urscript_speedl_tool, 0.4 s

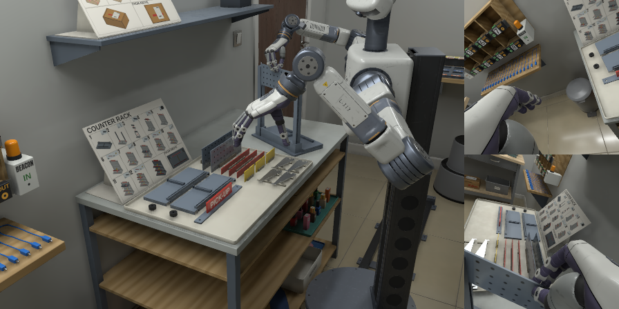R 191 439 1917, 9 95 -29, -84 -9 -54, 0, tips 14 40 123, 22 53 125, 5 53 124, -10 43 56, -20 38 54. L 67 408 1016, 0 100 0, 98 0 -17, 96, tips 15 12 123, 21 -106 124, 4 -106 125, -13 -107 122, -28 -104 102. Base. Camera 791, -1 40 92, 100 2 0

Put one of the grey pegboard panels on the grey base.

speedl(in_tool([-0.055, -0.016, 0.180, 0.00, 0.00, 0.00]), a=5) # right
rq_move(255) # right
set_thumb([0.000, 0.000, 0.000]) # right
set_index([0.000, 0.000, 0.000]) # right
set_middle([0.000, 0.000, 0.000]) # right
set_ring([0.000, 0.000, 0.000]) # right
set_little([0.000, 0.000, 0.000]) # right
speedl(in_tool([0.000, 0.000, 0.000, 0.00, 0.00, 0.00]), a=5) # left
rq_move(0) # left
set_thumb([0.000, 0.000, 0.000]) # left
set_index([0.000, 0.000, 0.000]) # left
set_middle([0.000, 0.000, 0.000]) # left
set_ring([0.000, 0.000, 0.000]) # left
set_little([0.000, 0.000, 0.000]) # left
set_base([0.000, 0.000, 0.000])
